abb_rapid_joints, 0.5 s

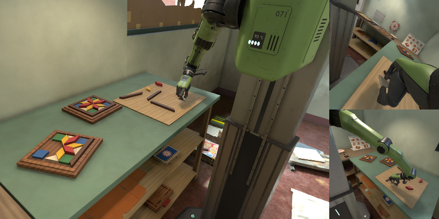R joints -64 36 26 83 24, -206 -473 55, 9 5 -99, 96 25 10, 12, tips 18 27 107, 17 65 108, 6 44 69, -10 41 61. Torso joints 844. Base. Camera 700 199 572, -66 -59 -47, -70 71 9
MoveAbsJ [-64.3,35.6,26.0,83.1,24.0], vmax, fine, tool0;
g_MoveTo 12.3;
Set_thumb [17.7,27.1,107.0];
Set_index [17.4,64.6,108.5];
Set_middle [6.2,44.1,68.7];
Set_ring [-9.8,41.2,60.7];
Set_torso [843.9];
Set_base [0.0,0.0,0.0];

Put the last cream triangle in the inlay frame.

MoveAbsJ [-64.5,35.8,26.1,83.5,23.9], vmax, fine, tool0;
g_MoveTo 8.6;
Set_thumb [17.4,27.9,105.8];
Set_index [18.6,61.0,106.8];
Set_middle [6.2,43.5,69.4];
Set_ring [-9.7,41.2,60.6];
Set_base [0.0,0.0,-0.1];
